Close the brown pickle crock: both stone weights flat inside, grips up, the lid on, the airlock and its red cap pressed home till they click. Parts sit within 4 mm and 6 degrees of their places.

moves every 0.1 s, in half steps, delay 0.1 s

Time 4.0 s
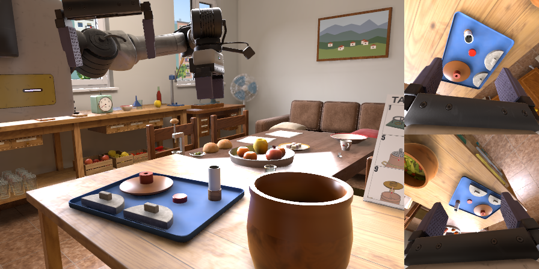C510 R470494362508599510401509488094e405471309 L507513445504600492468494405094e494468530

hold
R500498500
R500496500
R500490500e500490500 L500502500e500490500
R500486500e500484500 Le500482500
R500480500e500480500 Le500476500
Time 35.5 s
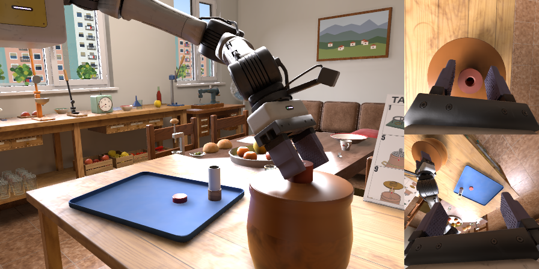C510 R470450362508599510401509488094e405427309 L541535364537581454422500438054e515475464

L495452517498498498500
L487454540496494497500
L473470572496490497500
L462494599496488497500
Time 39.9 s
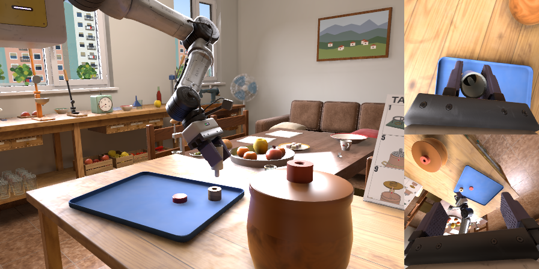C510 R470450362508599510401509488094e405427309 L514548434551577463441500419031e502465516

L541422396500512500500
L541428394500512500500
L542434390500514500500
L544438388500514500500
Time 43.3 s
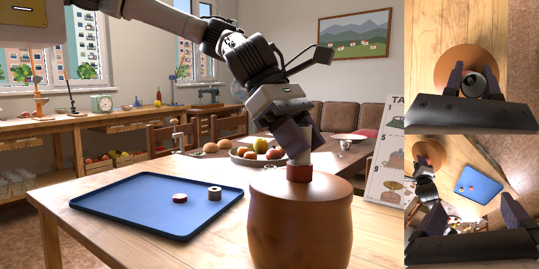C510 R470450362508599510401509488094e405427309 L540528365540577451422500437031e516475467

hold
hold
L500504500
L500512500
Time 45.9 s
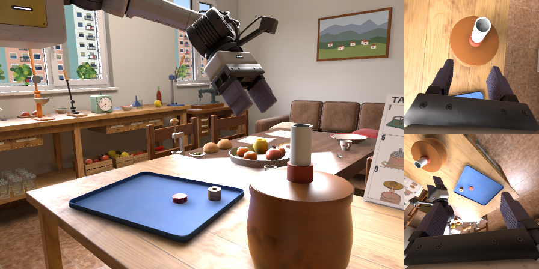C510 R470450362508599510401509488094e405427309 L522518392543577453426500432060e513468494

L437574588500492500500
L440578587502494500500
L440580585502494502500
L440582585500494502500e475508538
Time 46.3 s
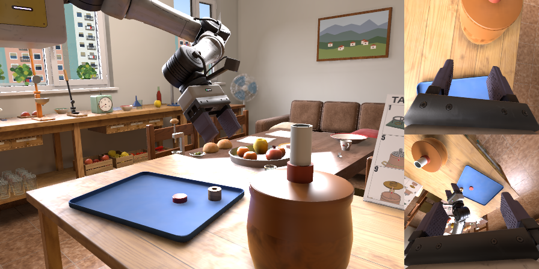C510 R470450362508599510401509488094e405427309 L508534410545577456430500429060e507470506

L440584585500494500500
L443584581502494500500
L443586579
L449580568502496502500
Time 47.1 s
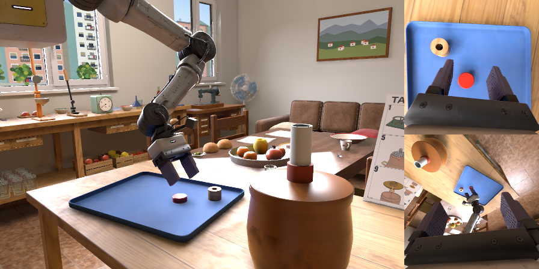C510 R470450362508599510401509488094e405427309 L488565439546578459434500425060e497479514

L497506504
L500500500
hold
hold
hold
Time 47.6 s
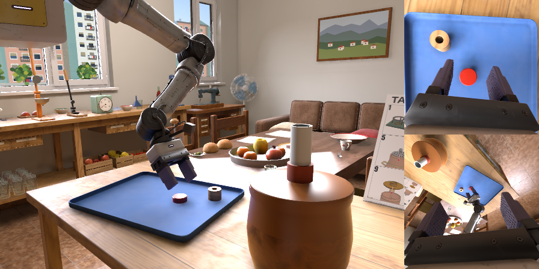C510 R470450362508599510401509488094e405427309 L487567440546579459434500425060e497479514

L500518500
L500538500
L498546500
L498542500500500500460
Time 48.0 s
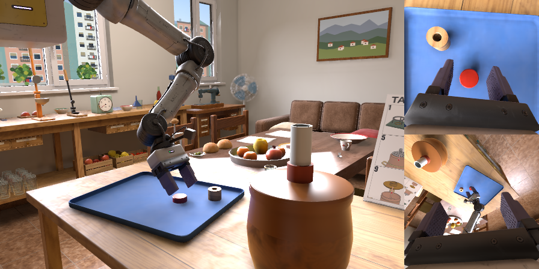C510 R470450362508599510401509488094e405427309 L487573440546579459434500425060e496483513

L500526500500498500460
L500512500502500500460
L502504502502500500500
hold
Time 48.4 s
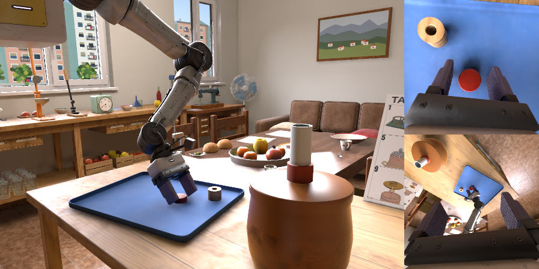C510 R470450362508599510401509488094e405427309 L487577440547579460434501425052e495485512

L500500500500500500460
L500498500500500500460
L500498500500500500490
L500500500500500500490
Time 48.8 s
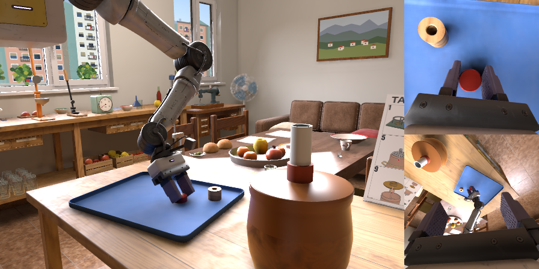C510 R470450362508599510401509488094e405427309 L487577440547579460434500425038e495485512

L500500500500500500490
hold
L500500500
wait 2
L500482500
L500462498
L510442488
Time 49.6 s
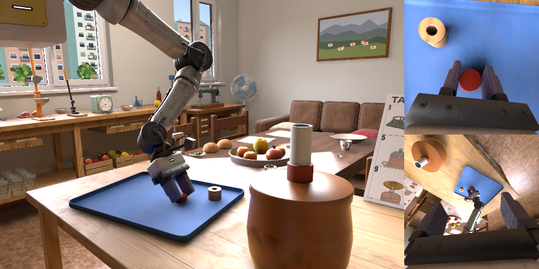C510 R470450362508599510401509488094e405427309 L487574440546579460434500425038e496483513

L519428475500502500500
L534414455500504500500
L545408439498504500500
L554408428498504500500
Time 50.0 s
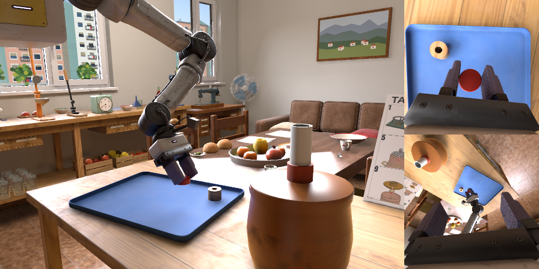C510 R470450362508599510401509488094e405427309 L492558433546579459433500426038e500475513

L554412424500506500500
L555416420500506500500
L557418419500506500500e531478463
L558420417500506500500e532480457
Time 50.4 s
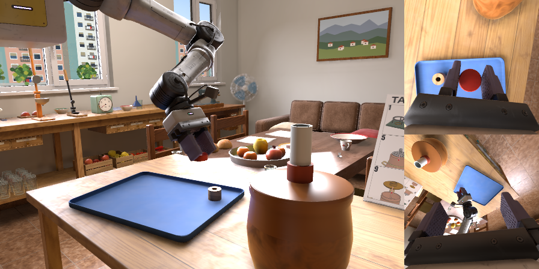C510 R470450362508599510401509487094e405427309 L504540417544579457430500428038e507469507

L560424415500506500500e531484453
L560428415500506500500
L561430411498506500500
L563434410498506500500
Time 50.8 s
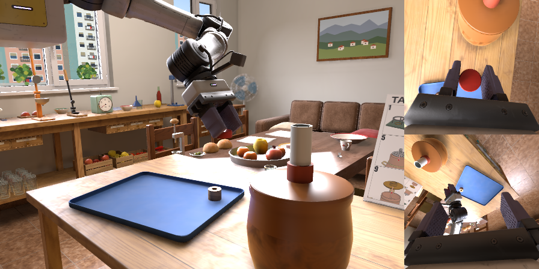C510 R470450362508599510401509488094e405427309 L517523399542579455427500432038e513466496

L565440408500506500500
L568448406500506500500
L568458406500506500500
L560478413500506500500
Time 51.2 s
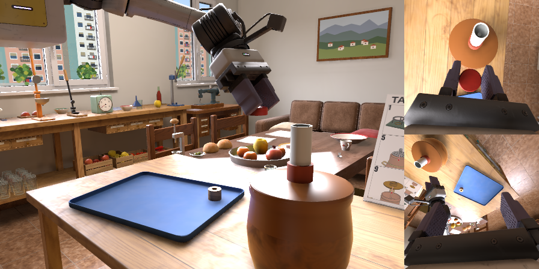C510 R470450362508599510401509488094e405427309 L531511379540579453424500435038e518465479

L552500424
L535518449
L519526473
L508520491500502498500
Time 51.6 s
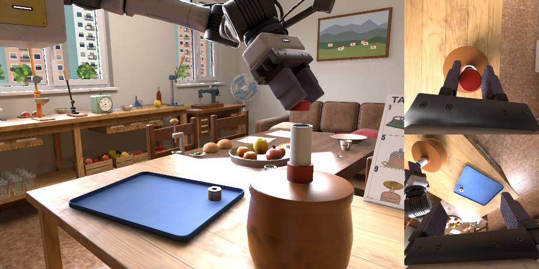C510 R470450362508599510401509488094e405427309 L540511365538579452422500437038e518467468

hold
hold
hold
L500512502
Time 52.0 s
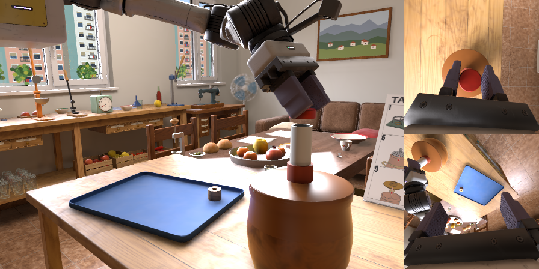C510 R470450362508599510401509487094e405427309 L541513364539579452422500438038e518467467

L498524502
L498530500
L500530500498500500500
L500528500
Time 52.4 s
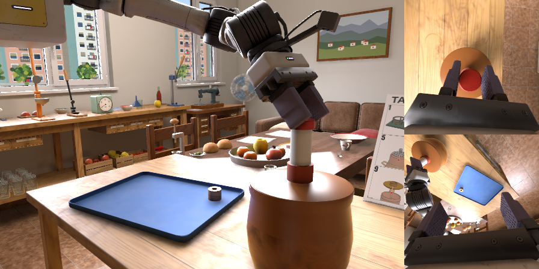C510 R470450362508599510401509488094e405427309 L541519364539579452422500438038e517470467

L500526502
L502528502
hold
hold
L502518502
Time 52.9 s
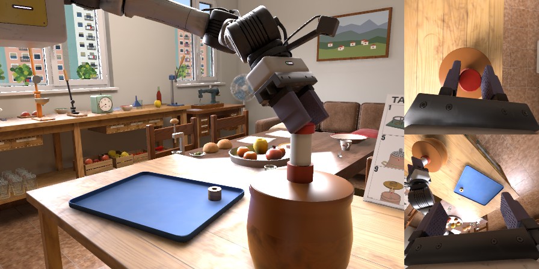C510 R470450362508599510401509487094e405427309 L541519364538578451421500438038e517470468

L502508502
L502498500
L502488500
L502486500
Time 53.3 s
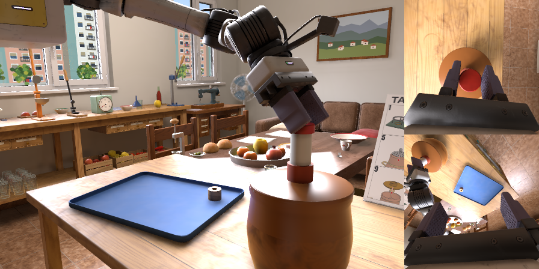C510 R470450362508599510401509488094e405427309 L541519364539578451422500438038e517470467

hold
L500494500
hold
hold
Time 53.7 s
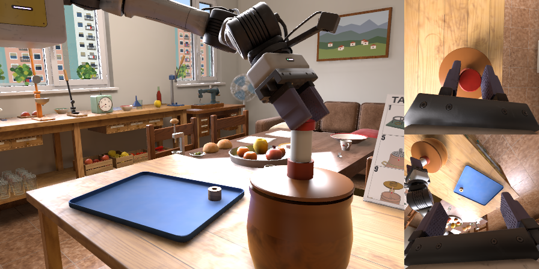C510 R470450362508599510401509488094e405427309 L541518365539579452422500438038e518469468

hold
L500504500
L500512500
L500510500
L502504500500500500518
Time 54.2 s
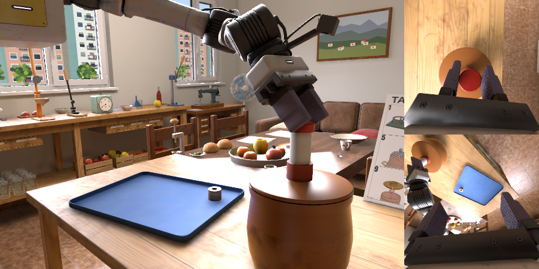C510 R470450362508599510401509487094e405427309 L541519364539578451422500438038e517470468

hold
hold
hold
hold
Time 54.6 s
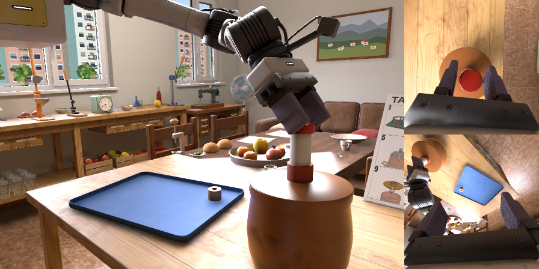C510 R470450362508599510401509487094e405427309 L541519364538578451422500438055e517470467

hold
L498498500
L498486502
L495468507
L486446520
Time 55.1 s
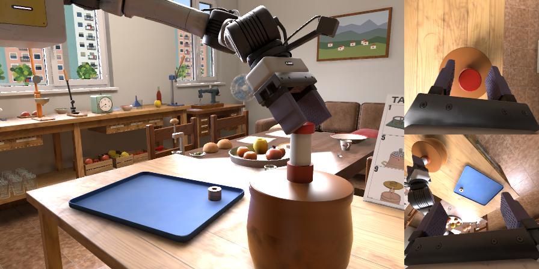C510 R470450362508599510401509488094e405427309 L541517365539578451422500438056e518469468

L474432534
L466430545
L463436548
L469454539
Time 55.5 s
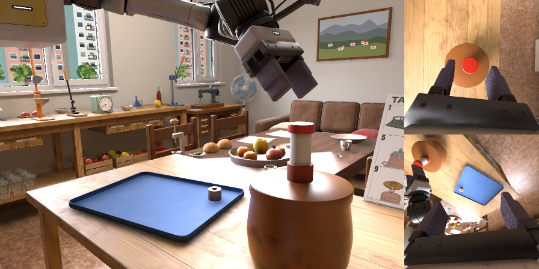C510 R470450362508599510401509488094e405427309 L535503372539578451422500438056e519462478

L479470527
L490486512
hold
hold
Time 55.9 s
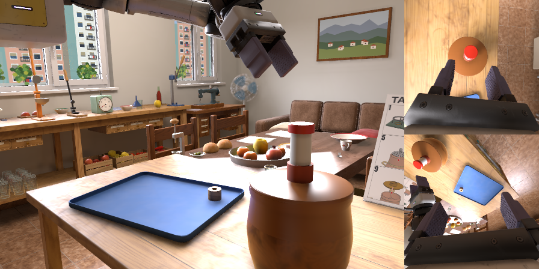C510 R470450362508599510401509488094e405427309 L531498377539578451422500438056e519460481

hold
hold
hold
hold
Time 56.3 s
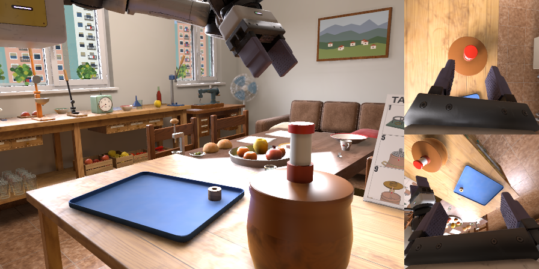C510 R470450362508599510401509488094e405427309 L531498377539578451422500438056e519460481

hold
hold
hold
hold
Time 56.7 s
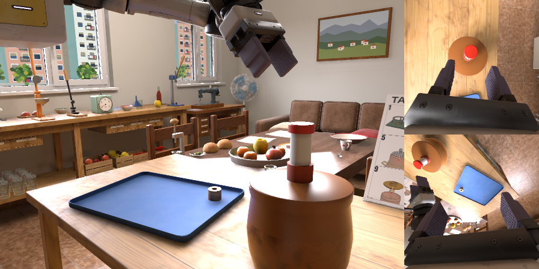C510 R470450362508599510401509488094e405427309 L531498377539578451422500438056e519460481

done
